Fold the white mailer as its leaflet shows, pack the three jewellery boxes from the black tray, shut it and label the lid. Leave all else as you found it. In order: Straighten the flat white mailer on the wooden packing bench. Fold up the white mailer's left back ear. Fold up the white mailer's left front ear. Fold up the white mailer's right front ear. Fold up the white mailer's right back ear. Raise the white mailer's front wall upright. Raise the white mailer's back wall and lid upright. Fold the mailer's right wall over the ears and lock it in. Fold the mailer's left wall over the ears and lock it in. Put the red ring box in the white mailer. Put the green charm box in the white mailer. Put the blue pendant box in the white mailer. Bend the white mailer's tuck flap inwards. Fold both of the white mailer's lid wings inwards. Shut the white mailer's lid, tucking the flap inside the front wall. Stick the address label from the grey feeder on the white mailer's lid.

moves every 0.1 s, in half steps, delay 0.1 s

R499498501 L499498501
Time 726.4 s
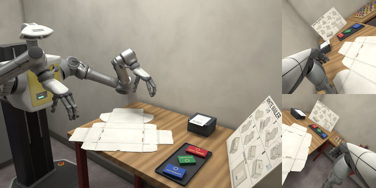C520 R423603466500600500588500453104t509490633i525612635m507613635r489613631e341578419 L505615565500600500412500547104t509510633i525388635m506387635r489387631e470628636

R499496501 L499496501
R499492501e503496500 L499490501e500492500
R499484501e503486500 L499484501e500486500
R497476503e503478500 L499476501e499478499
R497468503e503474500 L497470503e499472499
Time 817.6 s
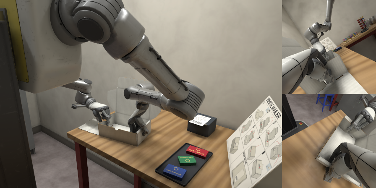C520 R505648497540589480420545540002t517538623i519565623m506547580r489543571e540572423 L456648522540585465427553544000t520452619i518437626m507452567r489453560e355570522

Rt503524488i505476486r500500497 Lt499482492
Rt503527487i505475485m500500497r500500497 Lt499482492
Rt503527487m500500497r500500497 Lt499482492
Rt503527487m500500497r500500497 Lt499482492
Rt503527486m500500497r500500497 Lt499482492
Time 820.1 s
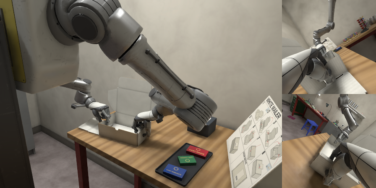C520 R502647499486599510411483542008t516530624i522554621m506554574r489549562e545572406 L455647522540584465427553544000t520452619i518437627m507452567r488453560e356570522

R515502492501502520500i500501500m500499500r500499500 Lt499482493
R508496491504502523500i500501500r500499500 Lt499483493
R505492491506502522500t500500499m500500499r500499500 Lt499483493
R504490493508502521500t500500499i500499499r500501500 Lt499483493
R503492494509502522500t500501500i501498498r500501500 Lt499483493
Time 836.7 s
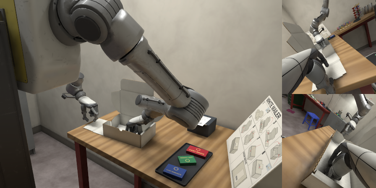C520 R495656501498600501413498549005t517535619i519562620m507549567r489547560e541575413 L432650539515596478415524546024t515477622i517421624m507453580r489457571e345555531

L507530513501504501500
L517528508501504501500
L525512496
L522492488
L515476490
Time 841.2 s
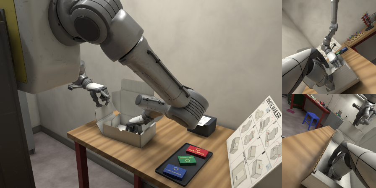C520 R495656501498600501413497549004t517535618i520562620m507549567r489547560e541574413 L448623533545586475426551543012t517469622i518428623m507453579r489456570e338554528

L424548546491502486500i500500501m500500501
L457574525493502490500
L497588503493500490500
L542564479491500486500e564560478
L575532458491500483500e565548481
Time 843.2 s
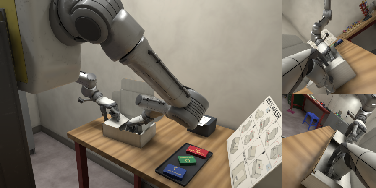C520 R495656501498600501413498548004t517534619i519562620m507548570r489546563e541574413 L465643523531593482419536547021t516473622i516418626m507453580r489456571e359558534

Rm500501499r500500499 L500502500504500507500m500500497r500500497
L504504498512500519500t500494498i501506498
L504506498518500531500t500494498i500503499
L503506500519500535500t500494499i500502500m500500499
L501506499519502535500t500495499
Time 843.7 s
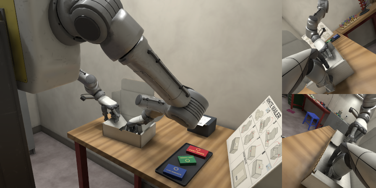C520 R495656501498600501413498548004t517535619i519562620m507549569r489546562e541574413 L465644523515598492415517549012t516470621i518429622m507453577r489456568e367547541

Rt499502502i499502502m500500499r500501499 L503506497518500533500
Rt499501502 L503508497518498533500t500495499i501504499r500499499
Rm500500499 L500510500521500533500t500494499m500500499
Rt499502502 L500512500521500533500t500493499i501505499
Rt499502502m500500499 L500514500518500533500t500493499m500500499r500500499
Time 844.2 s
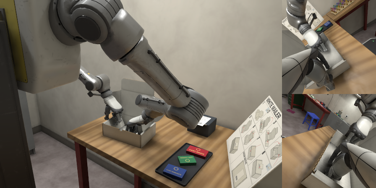C520 R495656501498600501413498548004t517535618i519562620m507549568r489547561e541574413 L464646524484598510415481550009t517468621i519431622m507453576r489456567e380541544

Rt499502502i499501502 L500514500518500533500t500492498i500505499m500500498r500500498
L497514500518500531500t500490498
Rt500502502 L494514503513500524500t501488497m500500498r500500498
L493514504506500514500t501486496i500505501m500499498r500499498
Lt501485495m500499498r500499498
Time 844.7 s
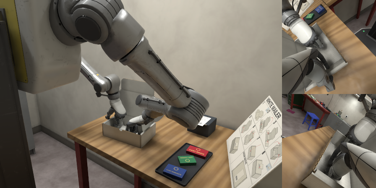C520 R495656501497600501413497548004t517535618i519562620m507548568r489547561e541574414 L464646524461589523423454545011t516470623i519433619m507453573r489455564e395540543

L490512505t502483494m500500498
Lt502483494i500506502m500500498r500500499
L489512506502500504500t502482493m500500499
L485510508t502481493i500507501
L483510509t503480493i501508501m500500501
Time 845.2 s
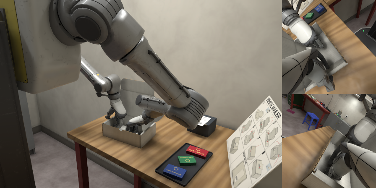C520 R495656501497600501413497548004t517535618i519562620m507548568r489547561e541574414 L464646524461589523423454544011t516470623i519433620m507452570r489455563e396540543

Lt502480492i501509500r500500501
Lt502480492i501510500
Lt502479491i501511499
Lt503479491
Lt503478490i502512499r500500499
Lt503477490m500500499
L487510507499500501500t503477489i502513498
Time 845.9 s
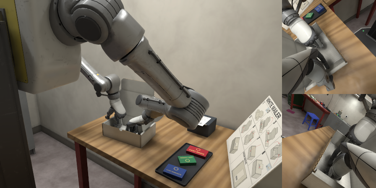C520 R495656501497600501413497548004t517535618i519563620m507548568r489547561e541574414 L463646524461589523423455544010t517468623i519432620m507452571r489455564e395540543

L486508506494500492500t503476489
L486508506491500486500t504476489i502515498
L487508507490500485500t503476489i502516497m500500499r500499499
L489506506490500485500t503476488i502517495
L489506506491500483500t503476488i502518494
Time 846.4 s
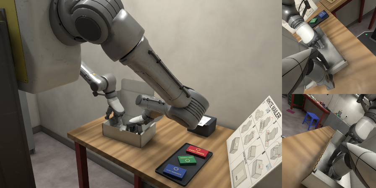C520 R495656501497600501413497548004t517535618i519562620m507548568r489547561e541574414 L463646524473595516418469548007t517466622i519432622m507452570r489454562e385541544

L492506506493500487500t503476489i503519493r500500499
Lt503477489i504521492m500500499
L494506503500498500500t503477489i504521491
Lt503476488i504522490m500499499
Lt503476488i503523489r500500499
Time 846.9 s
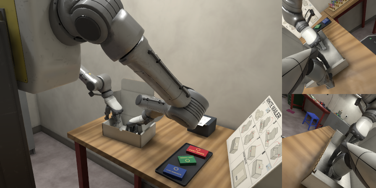C520 R495656501497600501413497548004t517535618i519562620m507548568r489547561e541574413 L463646524482598511415479549005t518463621i519431623m507452569r489454561e381541544

L496508502505500510500t502486494i502513495
L497512500511500521500t500499500i501501500m500501500r500500501
L499514499515500531500t500500499i500500501r500500501e562496495
L499516499517498535500t500499499i500500501e573496492
Rt499501502i499502502 L497514500515498528500t500499500i499501500m500501512r500503510
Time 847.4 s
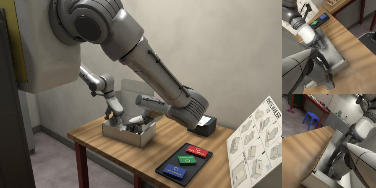C520 R495656501497600501413497548004t517535618i519562620m507548568r489547561e541574414 L463646524471594517419466547009t517467621i519430622m507452568r489454561e388540544

L496510502508500515500t501492499i500506498m500501510r500502508
Rt499501502 Lt502483496i501513497m500500504r500501503
Rt499502502 Lt503474491i503520492m500500497r500500497
Ri500501502 Lt503473490i504521491r500500497
Lt503472489i504522490m500500497r500500497
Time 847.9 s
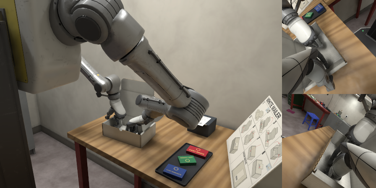C520 R495656501497600501413497548004t517535618i519562620m507548568r489547561e541574414 L463647524460589523423454545010t517469622i518430621m507453576r489456567e396540543

L493506504t503473489i504522489m500500497r500499497
L494504500t502474490i501516493m500500497r500499497
Lt502474490m500500497r500499497
Lt503474489m500500497
Lt503474488i502518491m500499498r500499498
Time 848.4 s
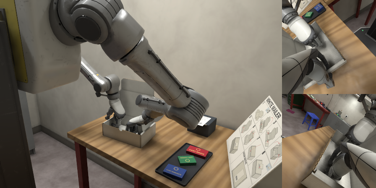C520 R495656501497600501413497549004t517535618i520563620m507548568r489547561e541574413 L462647525460589523423454544000t518462621i521438620m507453571r489455562e395540543

Lt503474488m500499498
Lt503474488m500499499r500499499
Lt503474488m500499499
L496506502t502479491i503514494
L496504502500500500500t501492497i501506498
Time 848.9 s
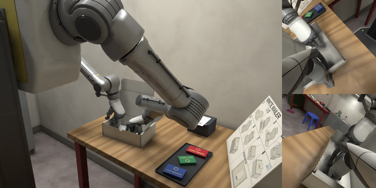C520 R495656501497600501413497549004t517535618i520563620m507548568r489547561e541574413 L462647525460589523423454545001t518462621i519438620m507452568r489454560e395539543

L497500500497500494500t500501500i499500500m500501500
L496498499491500486500i498500500
L494494500485500478500t500501500i500499500
L493490502484500474500i500498500
L493490504482500469500t500501500
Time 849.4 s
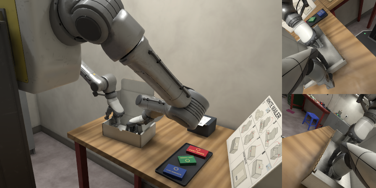C520 R495656501497600501413497549004t517535618i520562620m507548568r489547561e541574413 L462646524472595516418468548003t517464621i519437621m507453568r489454560e384540544

L493492504481500468500t500502500m500500502r500501501
L496494504481500468500t499503500i499497501m500501506r500502505
L496496502482500469500i499497502m500500506r500501506
L496498502482498469500m500500506r500501506
L496502504482498469500t500501501i500498502m500500505r500501505e476504496
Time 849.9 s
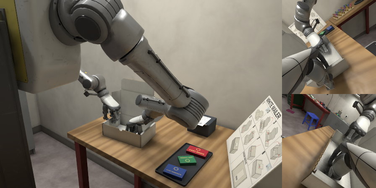C520 R495656501497600501413497549004t517535618i520562620m507548568r489547561e541574413 L462644524499600501414498551007t517467621i519434622m507453573r489456565e374539545

L499502504482500469500m500501504r500501504
L500504497482502469500i500499501m500500502
L497504497482500469500m500499502r500500502
L496504499488500478500m499499502r500500501
Lm499499502
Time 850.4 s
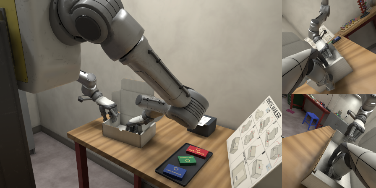C520 R495656501497600501413497549004t517535618i520562620m507548568r489547561e541574413 L463644524529594484418534547009t517468622i518431624m507453579r489457571e358556534

Lm500500502
Lm500500502
hold
R500500500500500500500
hold
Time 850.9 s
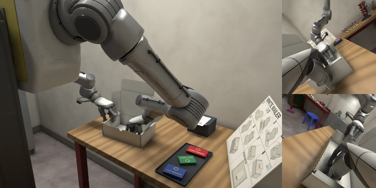C520 R495656501498600501413498549004t517535619i520563620m507548568r489547561e541574413 L463644524531593483419536547009t517468622i518431624m507453579r489457571e358557534

Rt499502501
hold
R500498497500500500500 Lm500500502
hold
Rt499501500
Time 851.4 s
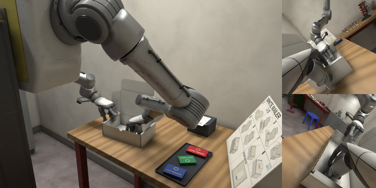C520 R495656501498600500413498549002t518537621i519563621m507548568r489547561e541574413 L463644525531593483419536547009t517468622i518431624m507453579r489457571e358557534

Rt499501500
Rt499501500
R498508496t499500500i499501500m500500501 L500502497t500502500i500498500m500500502
R497520494501500501500t499496501i499505501m500499505r500498504 L503500500
R498526493t498493502i498508503m500499509r500497508 L504486498i499499500
Rt498492503i498510504m500501508r500499507 L504464498499500499500
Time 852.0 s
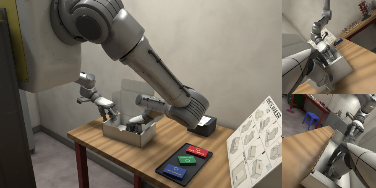C520 R495656501497600501413497549002t518537619i519563620m507548569r489546562e541574413 L463644525531593483419536547011t516469622i518430624m507453580r489457571e358557534

Rt498491503i498511504m500500502r500499506 L503446500502500504500m500500499
Rt498489504i498513505m500500502 L499440501508500515500e520404557
Rt498488505i498514506m499500502 L485438505509496517500e514386558
Rt497488505i497515506r500500501 L464436512504490507500e476408532
R497508494t497486506i496517507m500500502 L447436516499488499500
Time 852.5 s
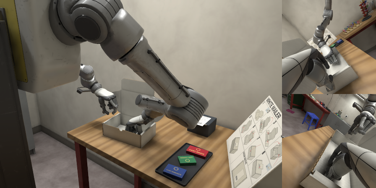C520 R494656502497600501413497549004t518536618i519565620m507548577r489543571e541574413 L461631526524596487416527547012t516469622i518430624m507453580r489457571e359538544

R489484503500502500500t497485506i496518507 L437438520497486494500
R486454509t497486505i497516506 L434440523496486493500
R490422507501502501500t499496501i499504501m500499501 L436440522494486492500
R500404497t501506499i501492498 L449452513497488492500
R507402490500504500500t502508498i502490497 L476478502
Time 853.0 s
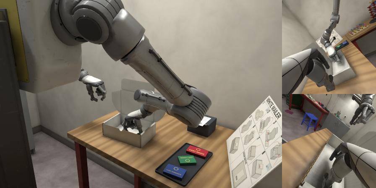C520 R492647503497600501413497550029t514520625i516583627m507547579r489544571e544572413 L445614532530595488412532534012t516469622i518430624m507453580r489457571e337525541

R526420475500508500500t501507498i501492498 L497496497
R554452457499512501500
R573476443499516501500i500498499
R577488435499518501500
R577494433500520500500
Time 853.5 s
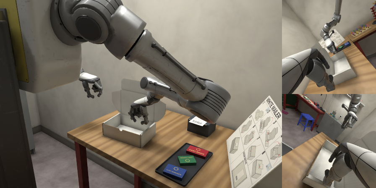C520 R503629495497600501418497558014t516529622i517573624m507547580r489544571e554563400 L443611533532594489412534532012t516469622i518430624m507453580r489457571e333524539

R577496435500520500500
R579496437500518500500
R577496438499518499500
R577496438499520499500
R577494435500520500500
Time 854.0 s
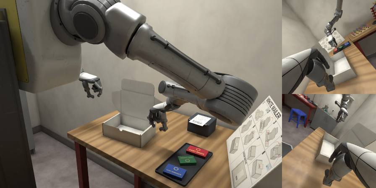C520 R524627477497600502430497571014t516529622i518572623m507547580r489544571e559553378 L443611533532594489412534532012t516469622i518430624m507453580r489457571e333524539

R576494437500518500500
R576494437499518499500
R576496437499518499500
R577494438500518500500
R558496453500516500500
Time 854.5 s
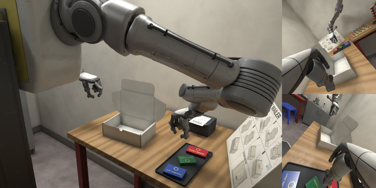C520 R546626460498600502444497583014t516529622i518572623m507547580r489544571e562538361 L443611533532594489412534532012t516469622i518430624m507453580r489457571e333524539

R526498478
hold
hold
R497498500
hold
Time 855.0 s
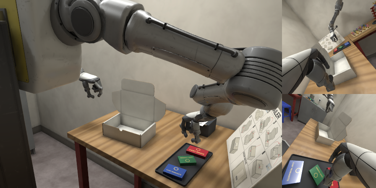C520 R554626454498600502450497587014t516529622i518572623m507547580r489544571e562533356 L443611533532594489412534532012t516469622i518430624m507453580r489457571e333524539

hold
R496496496 L497496494
hold
L496498496
hold
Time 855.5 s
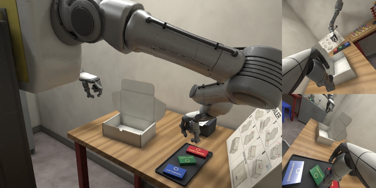C520 R553625454498600502450497587014t516529622i518572623m507547580r489544571e562533356 L443611532532594489412534532012t516469622i518430624m507453580r489457571e333524539

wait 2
Rt500499502i500503503m500500502
Rt498491508i500513510m499500515
Rt495476512i502526512m498516539
Rt494468509i504531508m499550550
Rt495472502i506521502m501562536
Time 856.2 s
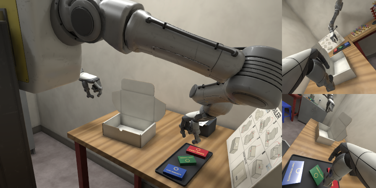C520 R553625454498600502450497587032t514519631i518588634m506548599r489544571e562533356 L442611532532594489412534532012t516469622i518430624m507453580r489457571e332524539

Rt498485498i506511498m502543513
Rt499493498i504505499m501522501
hold
Rm500505500
Rt500501501i500499500m500499500
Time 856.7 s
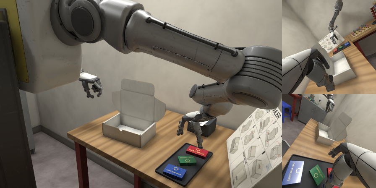C520 R553625454498600502450497587104t509491633i525611635m507611635r489544571e562533356 L442611532532594489412534532012t516469622i518430624m507453580r489457571e332524539

R518510525497480497500
R546526562497454494500
R559534583496438496500
R561534584497436497500
R539520558500456500500
